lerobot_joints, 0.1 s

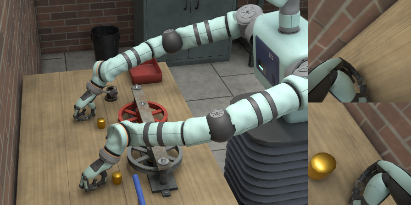R joints 75 33 -61 43 83 -51 21, 721 -188 -1, 0 0 -100, 96 30 0, 7, tips 15 24 90, 15 51 92, 5 36 60. L joints 81 29 -74 42 68 -64 82, 726 194 0, 1 -1 -100, -93 -36 0, 7, tips 15 -24 90, 15 -51 92, 6 -37 60. Torso joints 217. Base. Camera 767 1246 970, -18 -83 -53, -98 21 0
{"right_j1.pos": 75.1, "right_j2.pos": 33.1, "right_j3.pos": -61.1, "right_j4.pos": 42.6, "right_j5.pos": 83.0, "right_j6.pos": -50.7, "right_j7.pos": 21.2, "right_grip.pos": 9, "right_thumb_x.pos": 14.5, "right_thumb_y.pos": 23.6, "right_thumb_z.pos": 90.3, "right_index_x.pos": 14.9, "right_index_y.pos": 51.0, "right_index_z.pos": 91.7, "right_middle_x.pos": 5.5, "right_middle_y.pos": 36.3, "right_middle_z.pos": 60.1, "left_j1.pos": 80.7, "left_j2.pos": 29.0, "left_j3.pos": -73.6, "left_j4.pos": 41.8, "left_j5.pos": 67.5, "left_j6.pos": -64.4, "left_j7.pos": 81.6, "left_grip.pos": 9, "left_thumb_x.pos": 14.8, "left_thumb_y.pos": -23.8, "left_thumb_z.pos": 90.4, "left_index_x.pos": 14.9, "left_index_y.pos": -51.1, "left_index_z.pos": 91.8, "left_middle_x.pos": 5.5, "left_middle_y.pos": -36.6, "left_middle_z.pos": 59.8, "t1.pos": 217.0, "forward.pos": 0.0, "left.pos": 0.0, "turn_left.pos": 0.0}

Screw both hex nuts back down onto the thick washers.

{"right_j1.pos": 75.1, "right_j2.pos": 33.1, "right_j3.pos": -61.1, "right_j4.pos": 42.6, "right_j5.pos": 83.0, "right_j6.pos": -50.7, "right_j7.pos": 21.2, "right_grip.pos": 0, "right_thumb_x.pos": 14.4, "right_thumb_y.pos": 29.9, "right_thumb_z.pos": 87.3, "right_index_x.pos": 16.1, "right_index_y.pos": 42.5, "right_index_z.pos": 87.6, "right_middle_x.pos": 5.5, "right_middle_y.pos": 36.3, "right_middle_z.pos": 57.1, "left_j1.pos": 80.7, "left_j2.pos": 29.0, "left_j3.pos": -73.6, "left_j4.pos": 41.8, "left_j5.pos": 67.6, "left_j6.pos": -64.5, "left_j7.pos": 81.6, "left_grip.pos": 0, "left_thumb_x.pos": 14.8, "left_thumb_y.pos": -30.4, "left_thumb_z.pos": 87.4, "left_index_x.pos": 16.3, "left_index_y.pos": -41.8, "left_index_z.pos": 87.8, "left_middle_x.pos": 5.5, "left_middle_y.pos": -36.6, "left_middle_z.pos": 56.8, "t1.pos": 217.0, "forward.pos": 0.0, "left.pos": 0.1, "turn_left.pos": 0.0}
